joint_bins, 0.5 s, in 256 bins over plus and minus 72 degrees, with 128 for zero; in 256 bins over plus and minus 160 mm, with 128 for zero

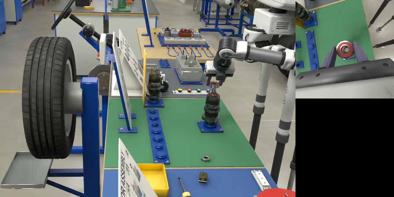R joints -116 95 78 128 45 89 76, 468 166 214, 0 -57 -82, -100 1 0, 46. Torso joints 685. Base. Camera 883 1626 748, -8 -92 -38, -100 8 4

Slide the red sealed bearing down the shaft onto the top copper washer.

127 125 133 130 134 126 129 83 128 128 128 128
